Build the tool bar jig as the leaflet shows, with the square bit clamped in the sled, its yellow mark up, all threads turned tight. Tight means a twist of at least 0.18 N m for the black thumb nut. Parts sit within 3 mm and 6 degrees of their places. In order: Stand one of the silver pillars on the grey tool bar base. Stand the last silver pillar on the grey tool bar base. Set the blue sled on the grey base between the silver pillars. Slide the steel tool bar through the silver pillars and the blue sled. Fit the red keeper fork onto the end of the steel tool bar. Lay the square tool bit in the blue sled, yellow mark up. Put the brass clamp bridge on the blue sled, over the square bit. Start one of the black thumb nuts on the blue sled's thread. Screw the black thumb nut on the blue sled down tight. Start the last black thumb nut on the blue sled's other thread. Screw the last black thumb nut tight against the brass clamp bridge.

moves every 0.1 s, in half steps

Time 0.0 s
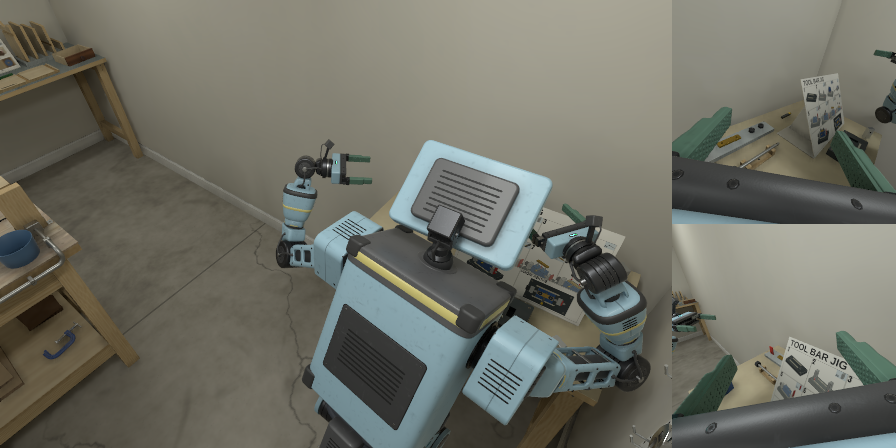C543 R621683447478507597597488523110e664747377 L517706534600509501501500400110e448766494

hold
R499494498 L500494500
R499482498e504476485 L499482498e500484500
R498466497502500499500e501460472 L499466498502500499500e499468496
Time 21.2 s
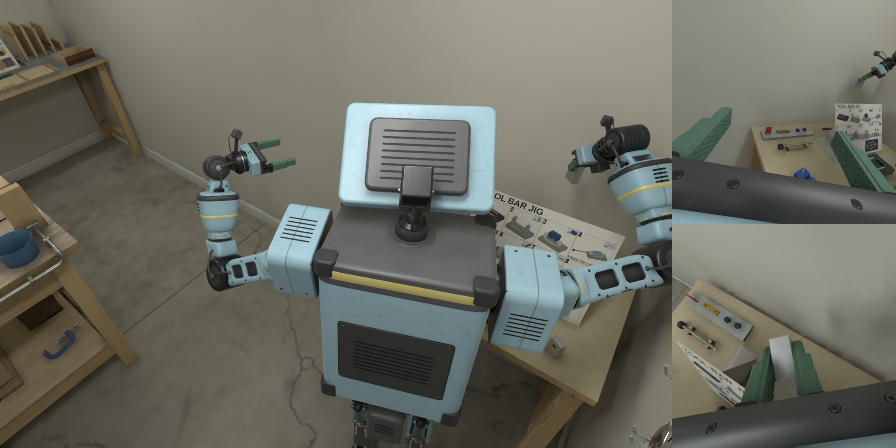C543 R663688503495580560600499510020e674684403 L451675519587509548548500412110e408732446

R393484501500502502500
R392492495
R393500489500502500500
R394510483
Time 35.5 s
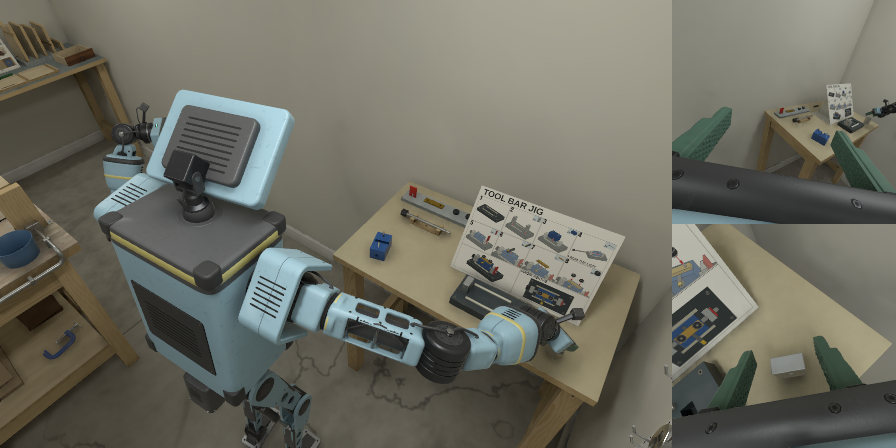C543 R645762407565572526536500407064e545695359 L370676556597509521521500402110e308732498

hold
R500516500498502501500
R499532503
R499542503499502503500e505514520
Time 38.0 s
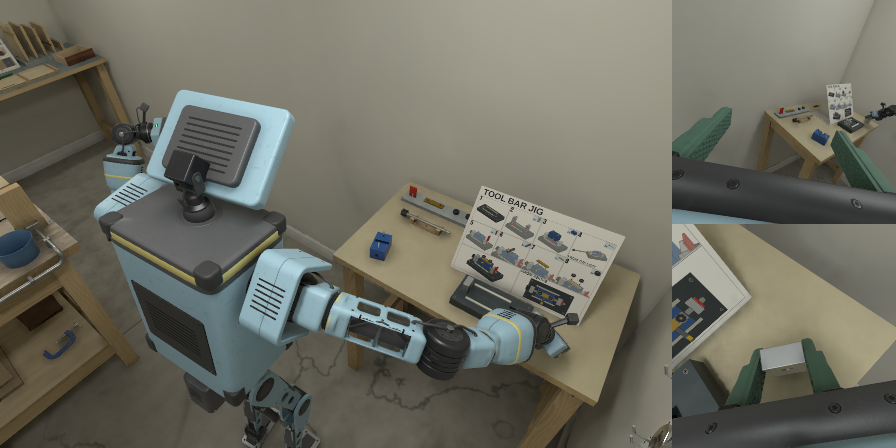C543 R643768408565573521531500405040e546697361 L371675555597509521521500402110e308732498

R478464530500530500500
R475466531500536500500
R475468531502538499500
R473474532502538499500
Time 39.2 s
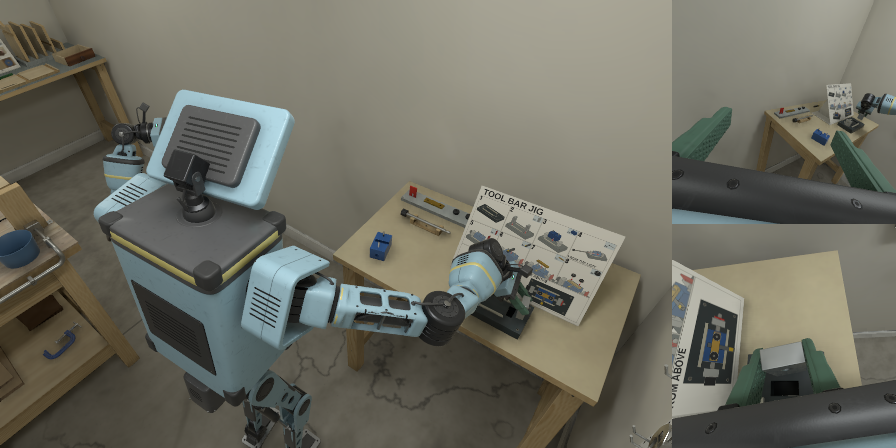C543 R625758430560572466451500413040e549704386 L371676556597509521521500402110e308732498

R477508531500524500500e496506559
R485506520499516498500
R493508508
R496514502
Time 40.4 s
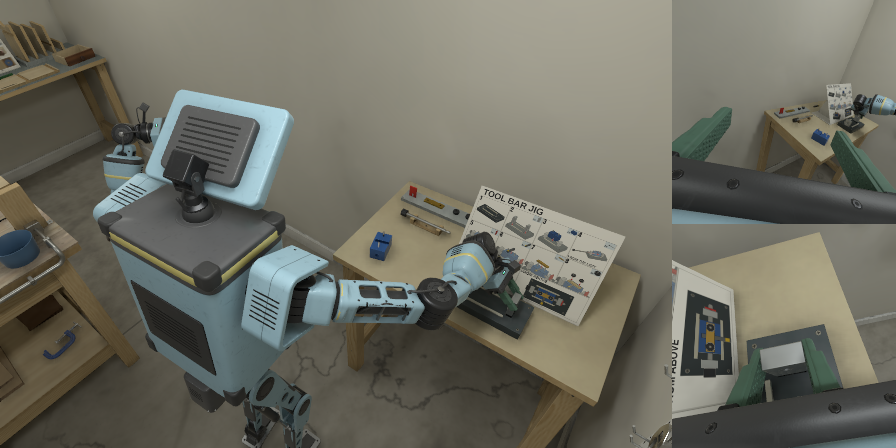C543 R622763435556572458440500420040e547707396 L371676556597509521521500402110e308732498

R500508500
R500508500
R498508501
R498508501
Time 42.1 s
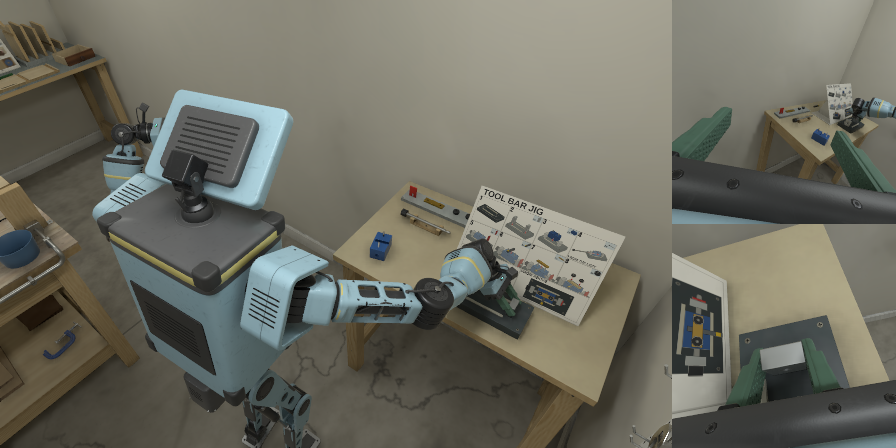C543 R622769435556572458440500420040e546710399 L370676556597509521521500402110e308732498

hold
R501506502500500500522
hold
hold
hold
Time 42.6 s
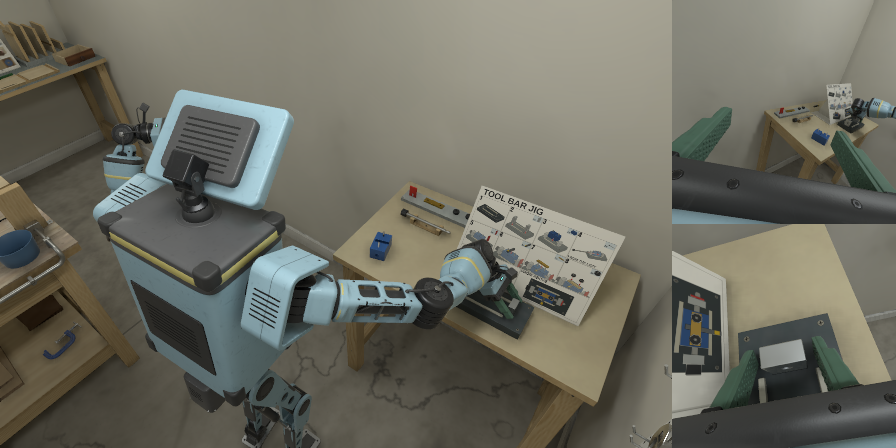C543 R622770435556572458440500420062e546710399 L371676556597509521521500402110e308732498

R498496501
R495484503
R492470506
R487458510500498500500
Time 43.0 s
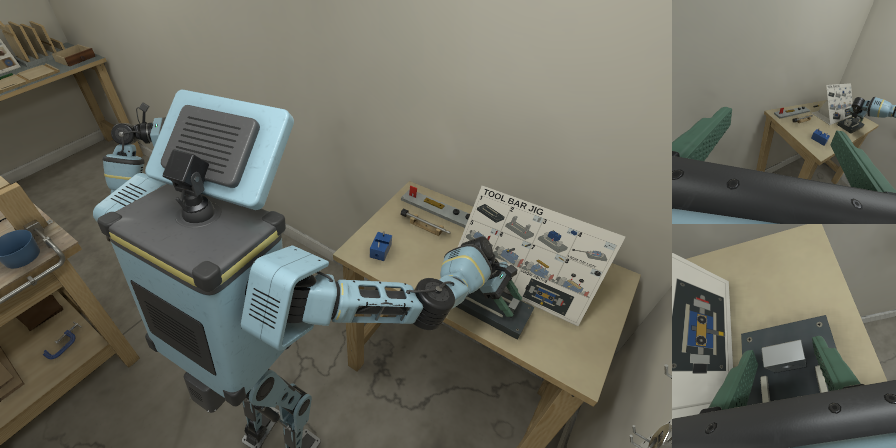C543 R621767436556572458440500420062e546709398 L370675556597509521521500402110e308732498

R481456515501494502500
R465460529501484502500
R448466544501474502503
R436470552501468502500
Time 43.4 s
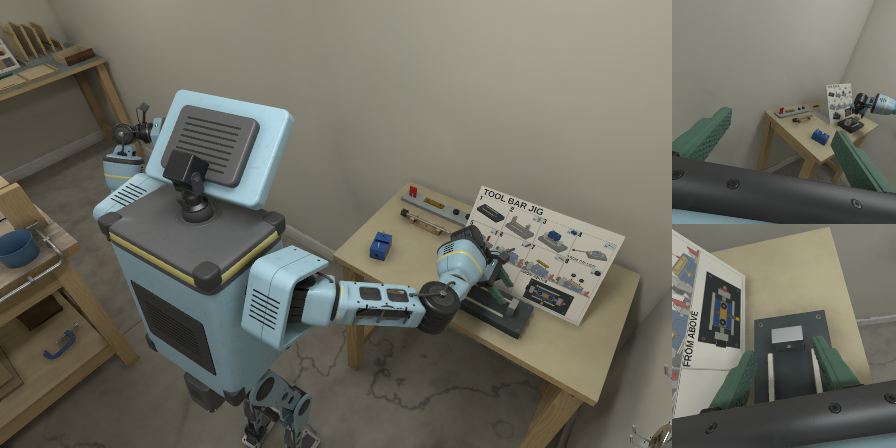C543 R613758442560572466450501413064e548705392 L371676556597509521521500402110e308732498

R434470552501466502503
R433474551498464501500
R435476550499464503500
R436480547501464502500
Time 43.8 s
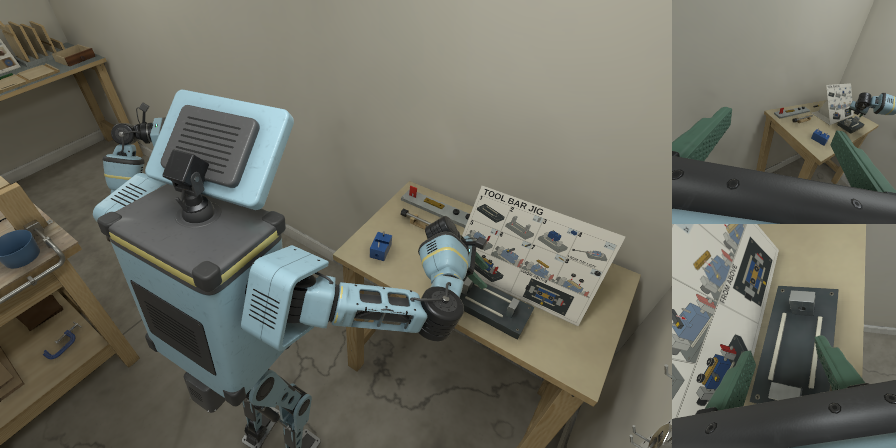C543 R598751453566573483476500403067e549703387 L370676556597509521521500402110e308732498

R436482547501464502504
R437486544499464503500
R438486546501464502503
R438488546501464502500e504492498
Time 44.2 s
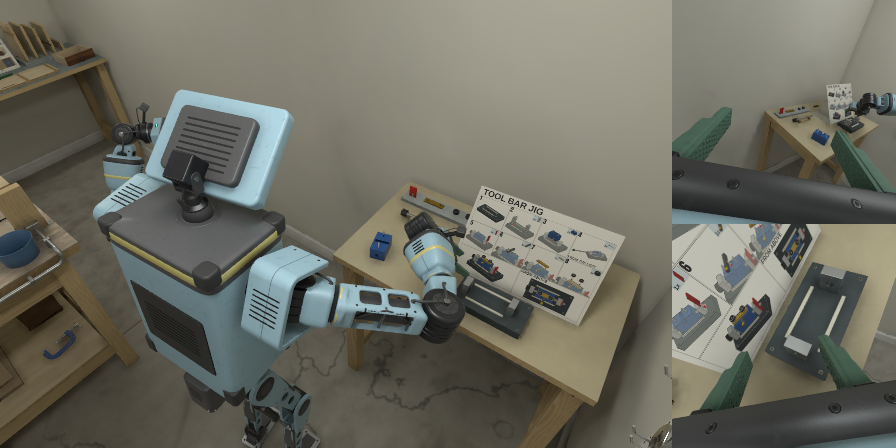C543 R584748463567574503503500400074e549703385 L370676556597509521521500402110e308732498

R438490546499464503500
R439492545499464503500
R438494546501462502504
R438500546501462502500
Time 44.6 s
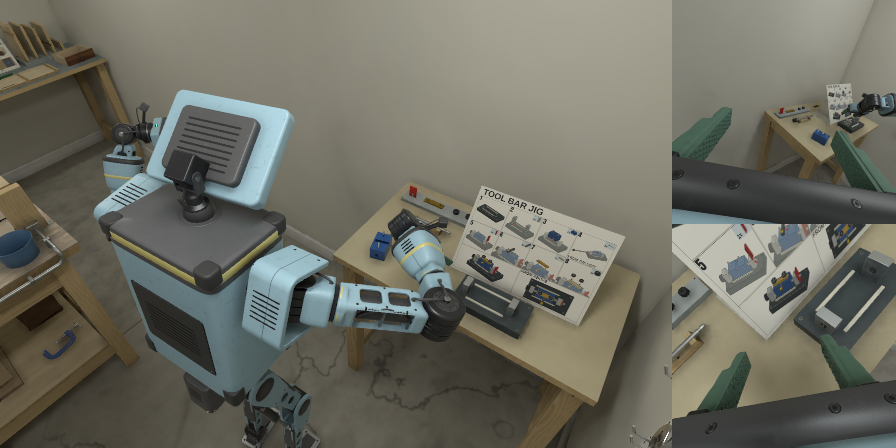C543 R569746473563575521531500405078e549702386 L370675556597508521521500402110e308732498

R436504547499464503500
R436506547498464501500
R437508549498464501500
R437512551499464503500e497504523
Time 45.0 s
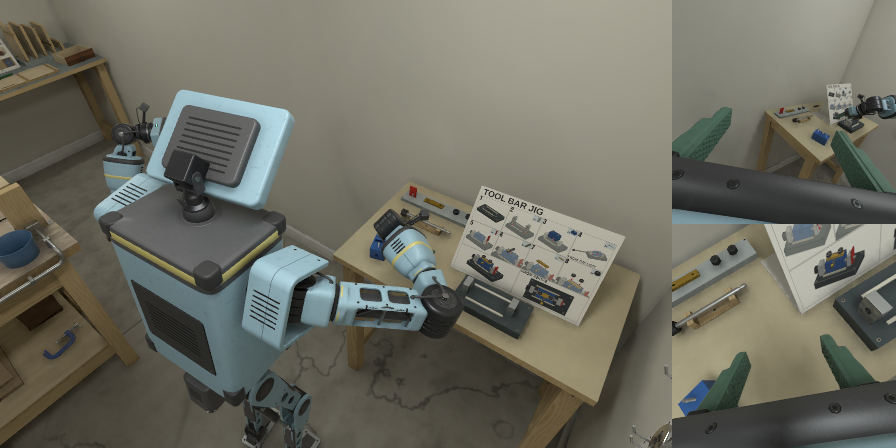C543 R555747484554576537556500417078e549704390 L370676556597509521521500402110e308732498

R437516551499464503503e496504524
R436520552501462502500e495510527
R435528554499462503500
R438534557498464501500
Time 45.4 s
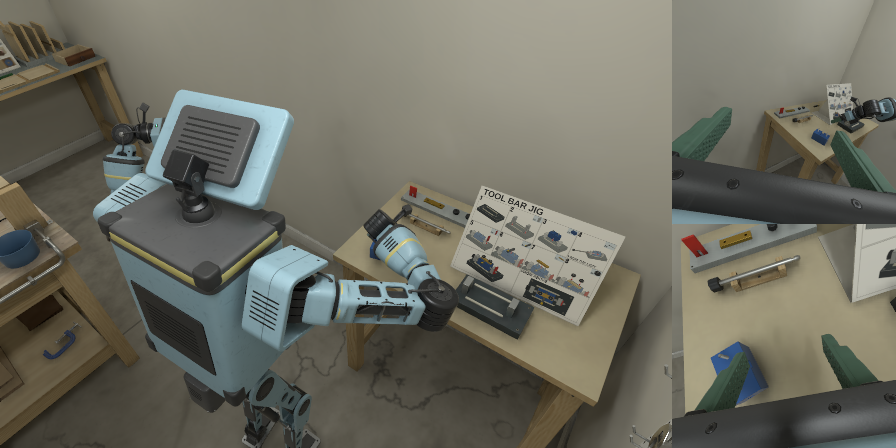C543 R541752495540577550577500437081e547706396 L371676556597509521521500402110e308732498

R439534559500464500500
R444542556498466501500
R452542553498470501500
R464534541500478500500
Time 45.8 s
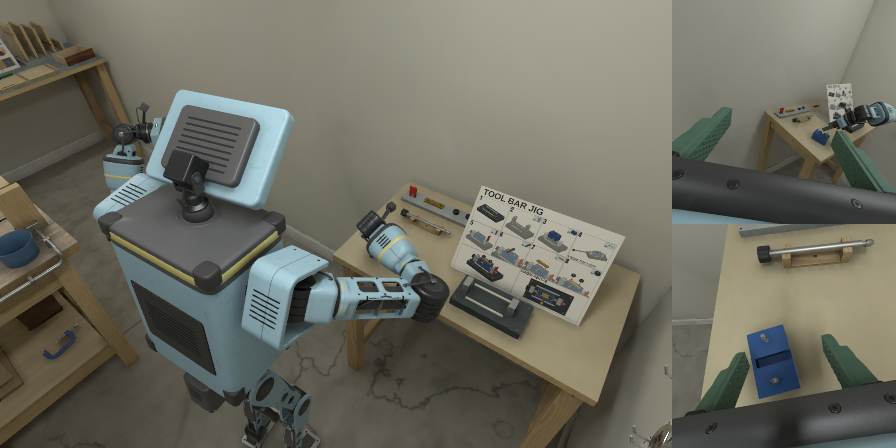C543 R528760508526577558591500458081e544711405 L370676556597509521521500402110e308732498

R479526525500486500500e493506519
R490518511500492500500
R497512503
hold
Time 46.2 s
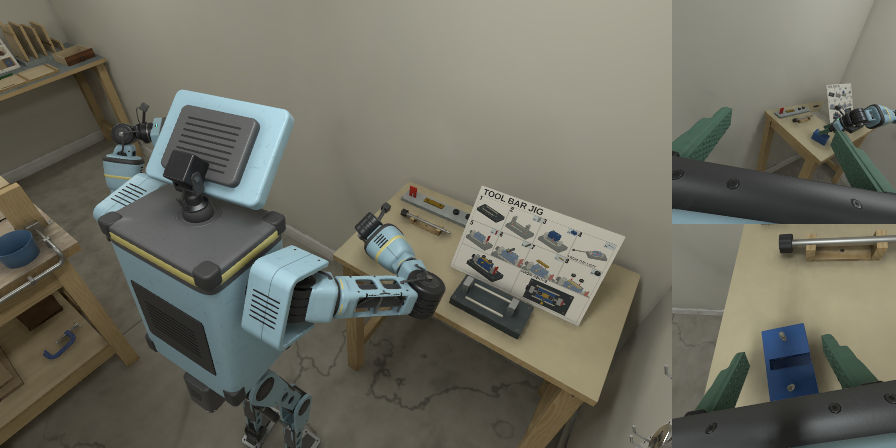C543 R525764511522577559594500465081e543713408 L370675556597509521521500402110e308732498

hold
hold
R502516499
R500532500500502500500
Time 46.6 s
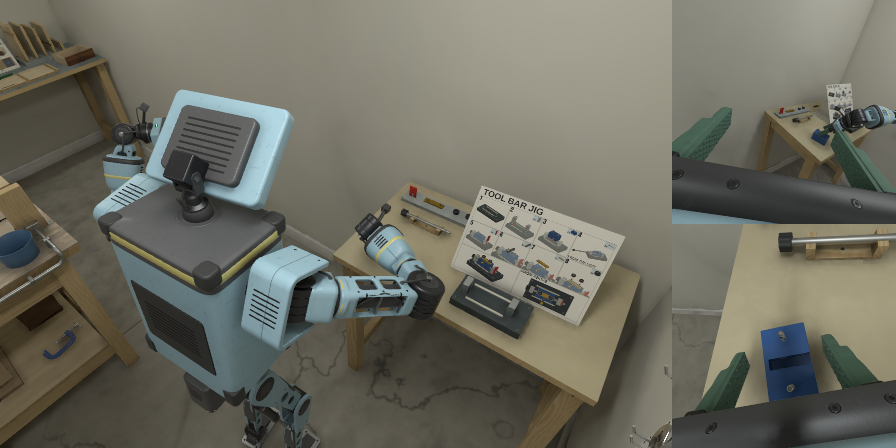C543 R525766511522577559594500465081e543713408 L370675556597509521521500402110e308732498

R500542500
R500540500500502500500
R500532500
R500518500
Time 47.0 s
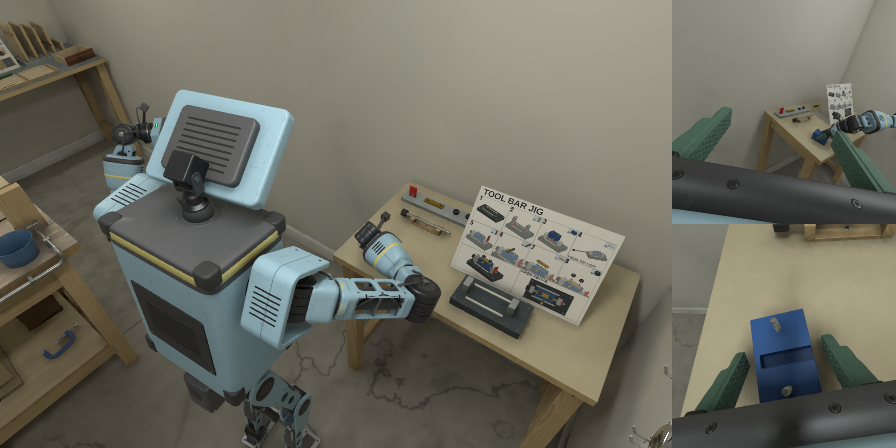C543 R525774511523578559593500464081e541718408 L370676556597509521521500402110e308732498

hold
R500502500
R500500500500500500460
R500500500500500500460
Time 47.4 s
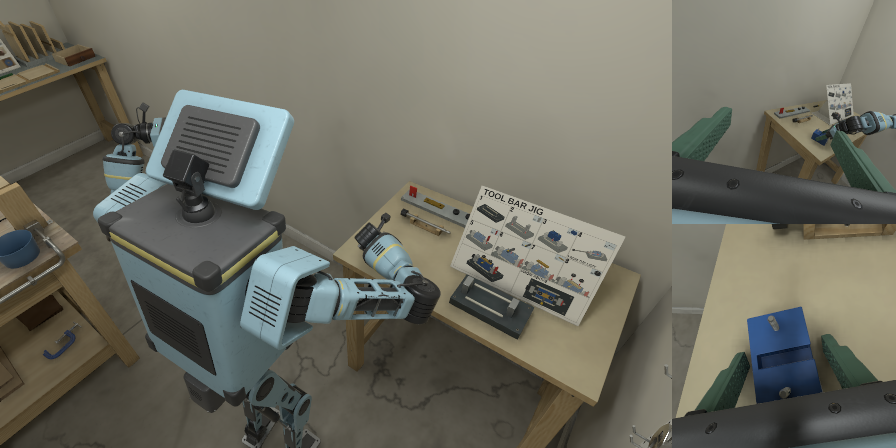C543 R525775511523577559593500464074e541718408 L370676556597509521521500402110e308732498

R500502500500500500460
R500502500500500500460
R500502500500500500490
R500502500500500500490
R500502500500500500490
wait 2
R500486500
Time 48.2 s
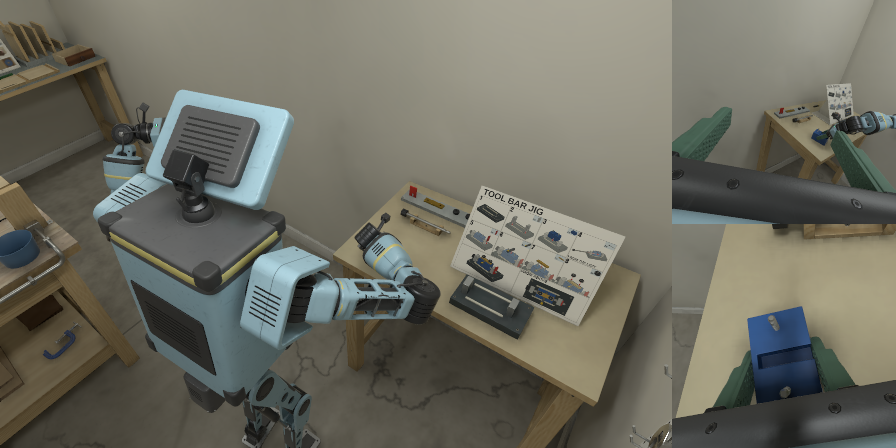C543 R525775511523577559593500464056e541718408 L370676556597509521521500402110e308732498

R504472498500502500500
R523458487502510499500
R544456471500520500500e517474475
R561448456501528502500e520468467
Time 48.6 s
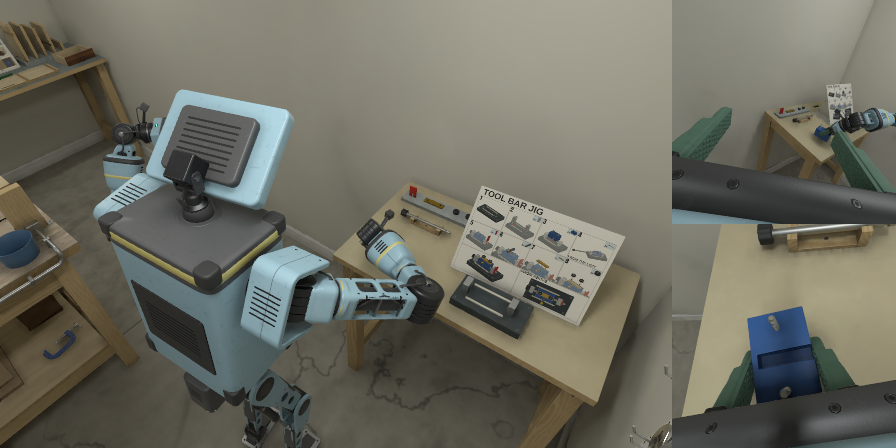C543 R530768508527578557590500456056e543715405 L370676556597508521521500402110e308732498

R572442450500534500500e519468460
R573444444500538500500e516470462
R570444446502538499500e514472467
R566446448500538500500e513474470
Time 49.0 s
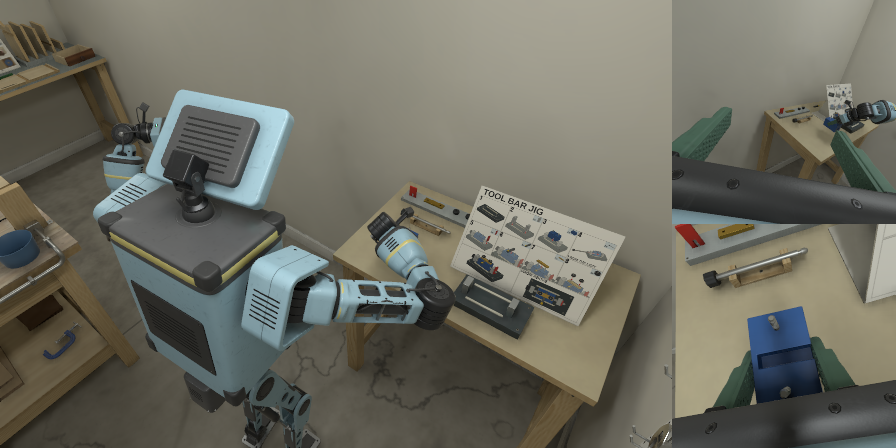C543 R546756496542577548575501434056e547708397 L371675556597509521521500402110e308732498

R563448449500538500500e509476476
R561446450500538500500e508474479
R558450449500538500500
R558456449500538500500
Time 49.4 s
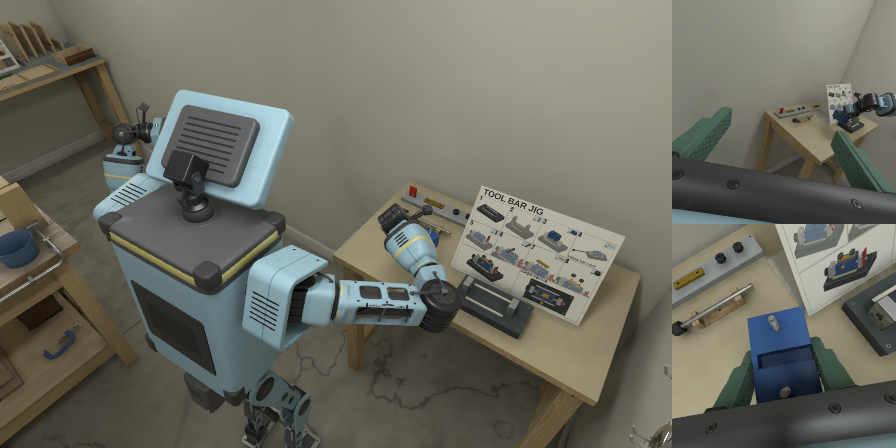C543 R560745485553578533553501415056e549703392 L371676556597509521521500402110e308732498

R558454449500538500500
R558456449500538500500
R558458449500538500500
R557464447500536500500
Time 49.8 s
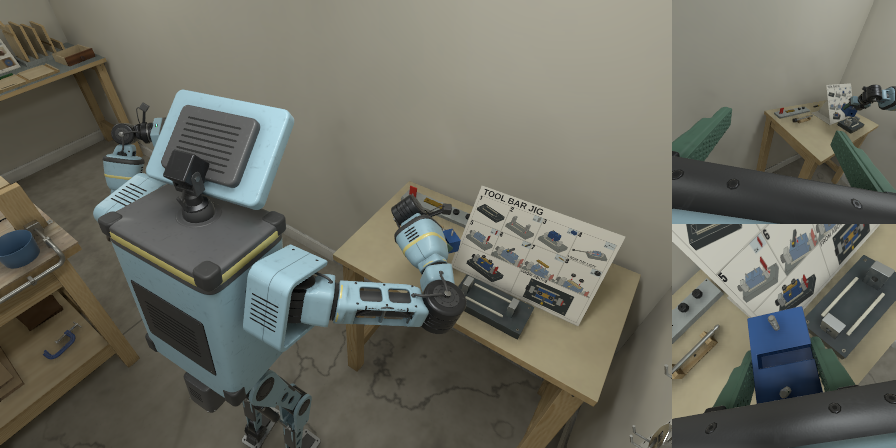C543 R573736474560578516526501403056e550699389 L371675556597509521521500402110e308732498

R559468447499536498500
R561472446499538498500
R563480445500538500500
R565494444500538500500
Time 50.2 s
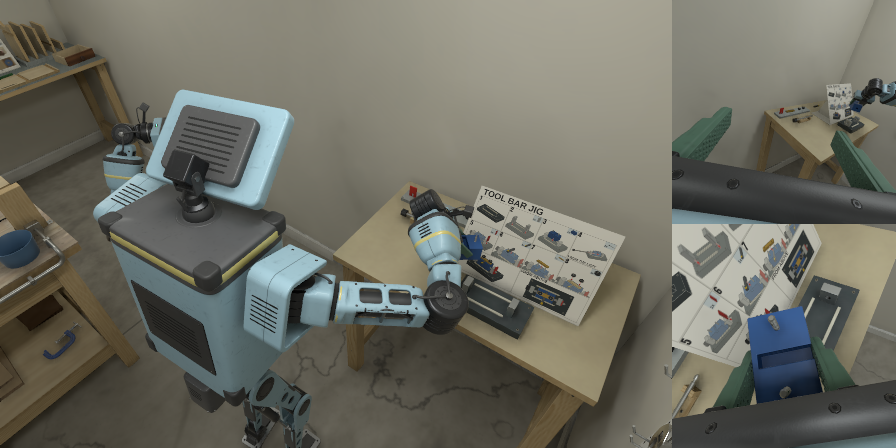C543 R587730462563578498497500400056e550696386 L371675556597509521521500402110e308732498

R565508446500538500500e502492495
R563530449500536500500
R558548454499536498500
R547568463499538498500
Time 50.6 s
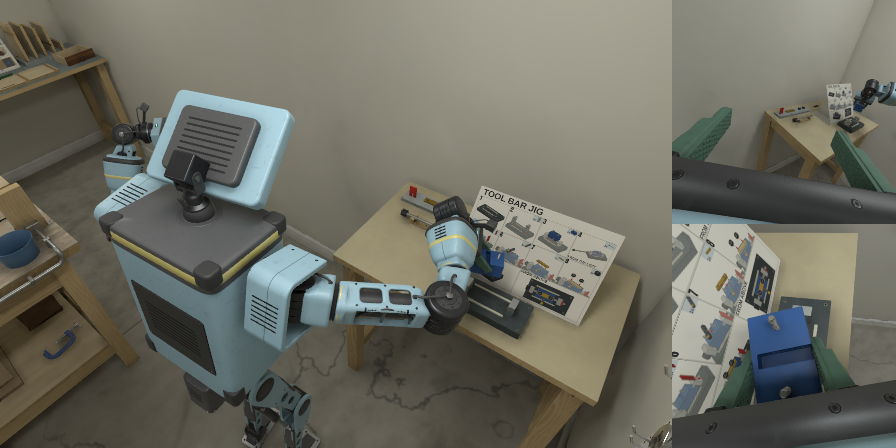C543 R601737451560578480469500405056e550697387 L371676556597509521521500402110e308732498

R534584473500538500500
R520592482500534500500
R512586488499528498500
R504568494499520498500
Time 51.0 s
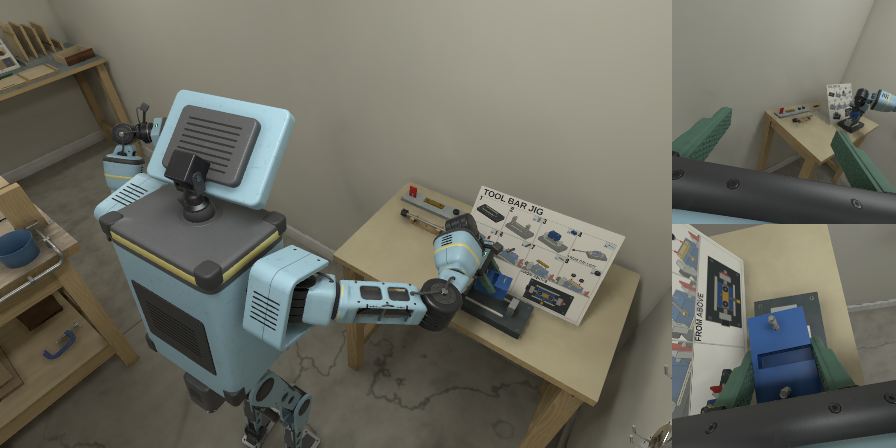C543 R607756446552578465445500417056e548704394 L371676556597509521521500402110e308732498

R499546498500512500500
R498526501
R498514501
hold
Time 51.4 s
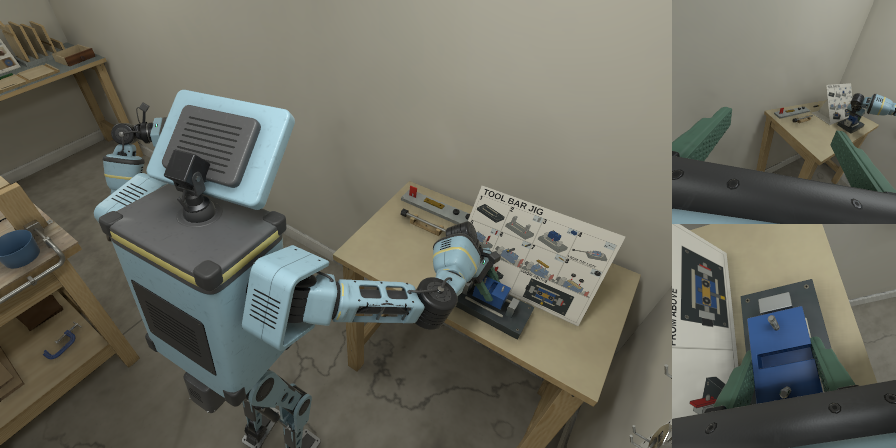C543 R607763446550578462440500420056e547708397 L371675556597509521521500402110e308732498

R498500501
hold
hold
R498502501499502498500
R498504501
